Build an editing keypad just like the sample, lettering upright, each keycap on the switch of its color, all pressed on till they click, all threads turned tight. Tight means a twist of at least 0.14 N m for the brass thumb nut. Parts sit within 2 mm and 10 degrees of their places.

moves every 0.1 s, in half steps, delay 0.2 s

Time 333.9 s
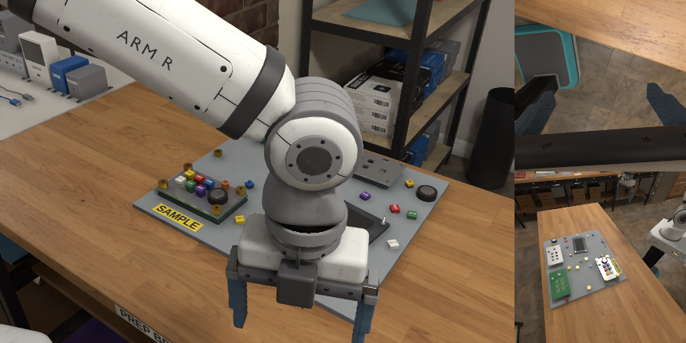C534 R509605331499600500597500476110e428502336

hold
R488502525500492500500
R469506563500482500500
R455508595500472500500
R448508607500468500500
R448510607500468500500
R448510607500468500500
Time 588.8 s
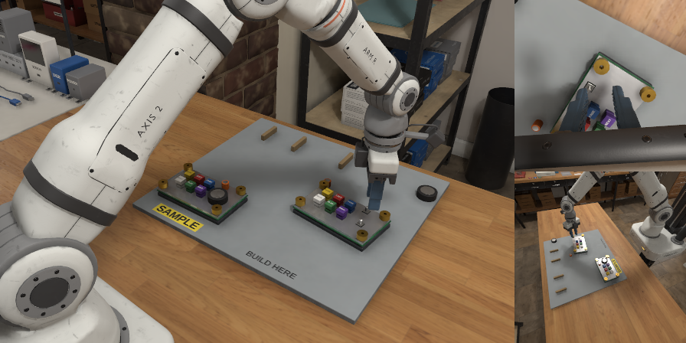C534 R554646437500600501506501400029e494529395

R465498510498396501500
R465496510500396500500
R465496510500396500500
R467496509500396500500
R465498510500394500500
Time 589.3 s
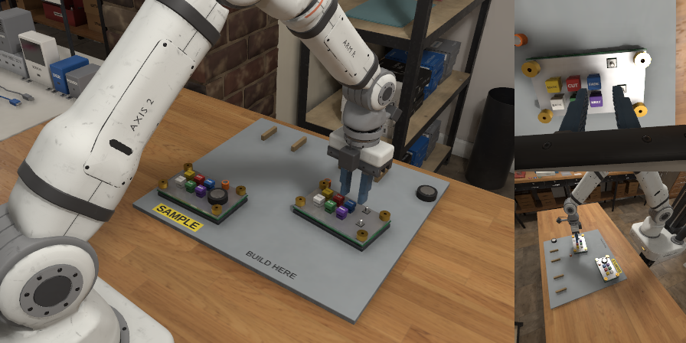C534 R546645440499600500578501437029e490526396

R465496510500394500500
R465496510500396500500
R465496510500396500500
R465496510499396498500
R465496510499396498500
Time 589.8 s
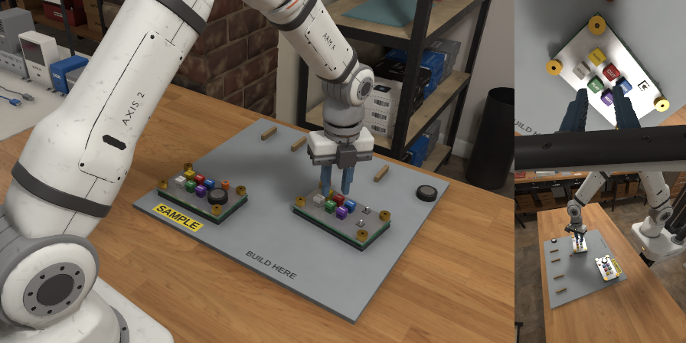C534 R537644442499600500597501525029e485523397

R465496510500396500500
R467498509500396500500
R467498509500396500500
R467502509500398500500
R471510511500410500500
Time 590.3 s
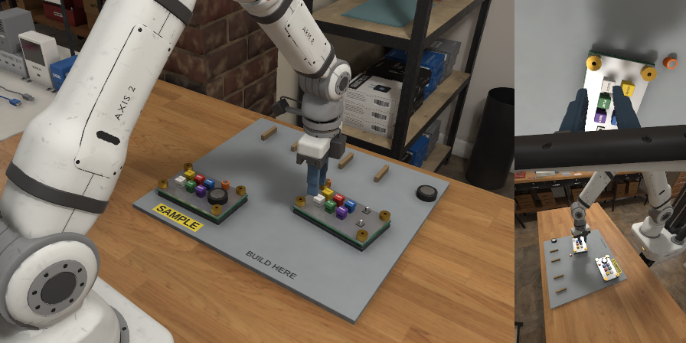C534 R528643445500600499538501592029e480521398

R476520507500428500500
R485516503500458500500
R496506501500484500500
R500500500
hold
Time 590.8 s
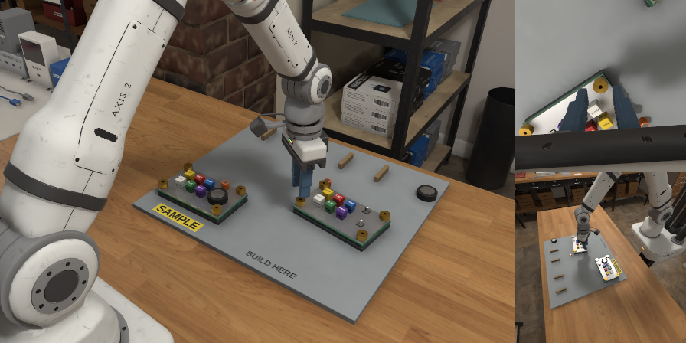C534 R522646447500600499470501595029e478521399

R500504500
R502518499
R502534499
R502536499
R500526500
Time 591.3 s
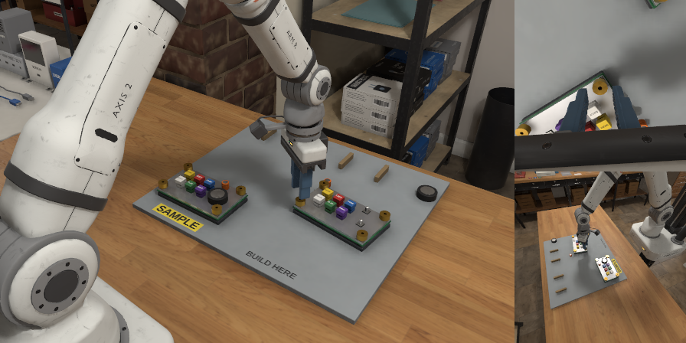C534 R522648447500600500469501595029e478521400

R499514498
R499508498
R500504500
R500502500
R500500500500500500480
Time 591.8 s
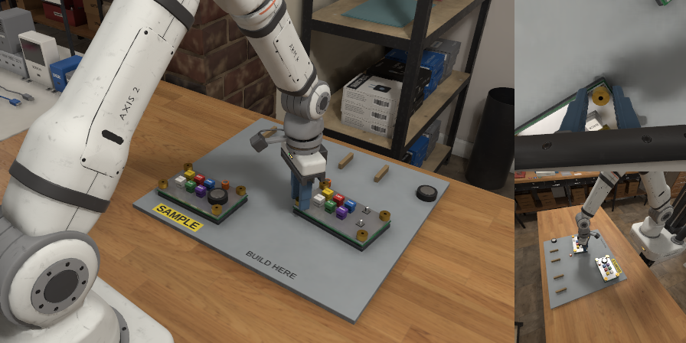C534 R522654447500600499469501595029e481524403

hold
hold
hold
hold
hold
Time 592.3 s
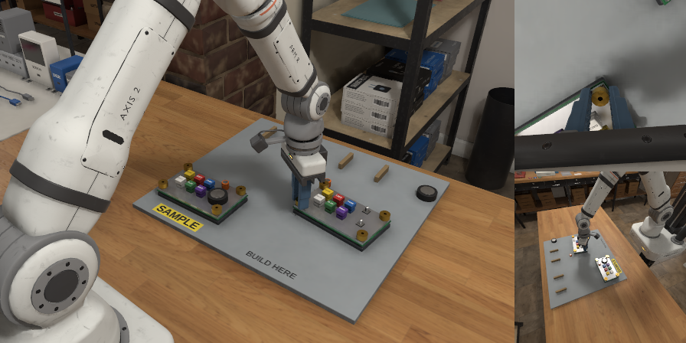C534 R522654447500600499469501595020e481524403

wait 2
R500500500500544500500
R499500498500590500500
R499500498500612500500
R499500498500612500500
R499500498501612502500
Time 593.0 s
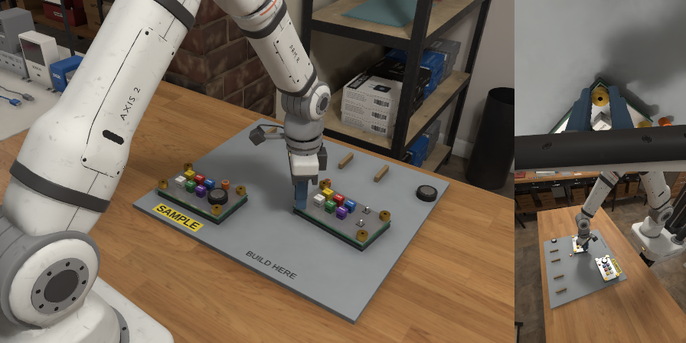C534 R522654447500600499508501600020e481525403

R499500498501614502500
R499500498500614500500
R499500498500614500500
R499500498501614502500
R499500498501614502500
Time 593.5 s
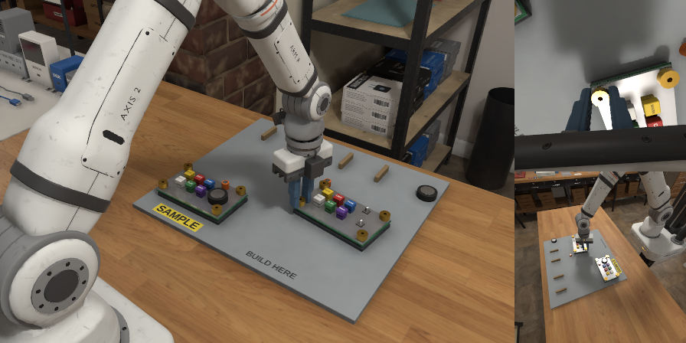C534 R522654447500600500588500547020e481525403

R499500498498614501500
R499498498498612501500
R500498500501612502500
R500498500503614500500
R500498500501614502500
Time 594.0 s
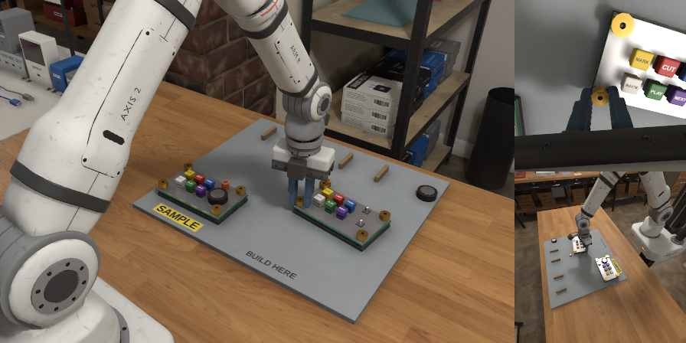C534 R522654447499600500587500451019e481525403

R500498500501614502500
R500498500500614500500
R500498500500614500500
R500498500500612500500
R500498500500606500500
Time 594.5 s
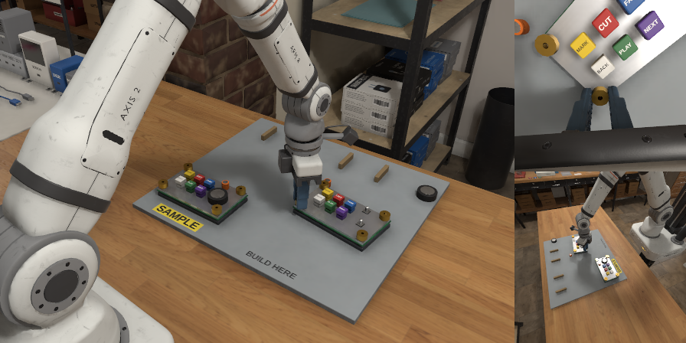C534 R522654447500600500505500400019e481524403

R500498500502570499500
hold
hold
hold
hold
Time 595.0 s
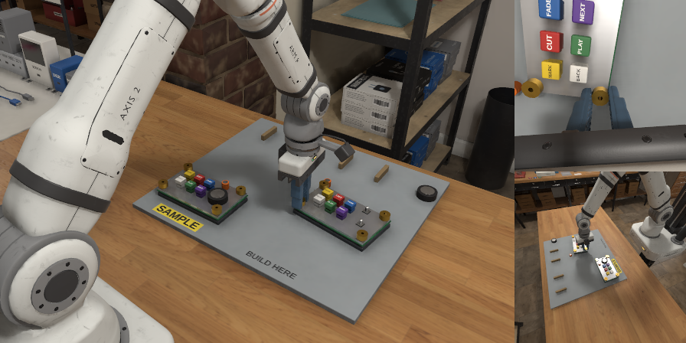C534 R522654447501600500447501415019e481524403

hold
hold
R500496500
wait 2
R500496500501528502500
R500496500501550502500
R500496500500542500500
hold
R499496498500506500500
hold
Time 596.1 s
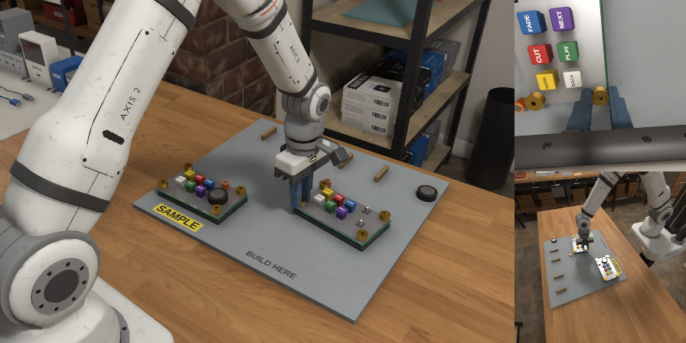C534 R522654447500600500429500429019e481524403

R499496498502502499510
R499496498502502499507
hold
R500500500
hold
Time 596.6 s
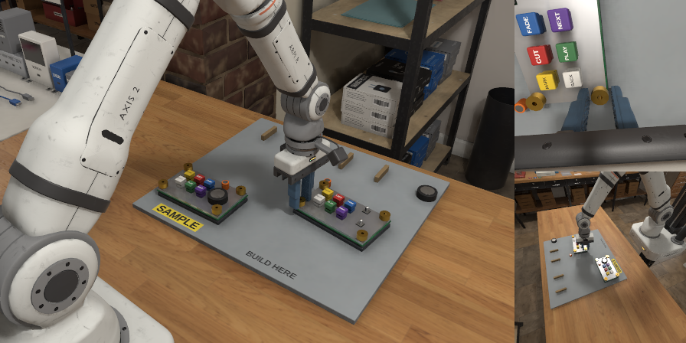C534 R522654447501600501428501430026e481524402

hold
hold
R499478498
R502460503498502501503
R516456523500514500500
